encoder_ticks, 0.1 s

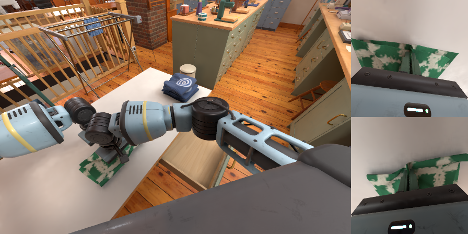R joints 99 -10 -92 72 74 -84 41, 439 140 814, 1 3 -100, -67 74 1, 3. L joints 104 39 -94 93 82 -80 -83, 522 207 814, -3 -1 -100, 67 -74 -1, 3. Torso joints 413. Base. Head -15 50. Camera 183 -21 1315, 62 -17 -77, -26 -97 0
3178,1937,1000,2870,2885,1092,2512,3,3231,2492,978,3103,2978,1143,1099,3,413,0,0,2048,1878,2617

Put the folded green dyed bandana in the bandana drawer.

3177,1938,999,2870,2884,1094,2512,5,3228,2491,977,3098,2980,1142,1096,5,413,0,0,2048,1878,2617
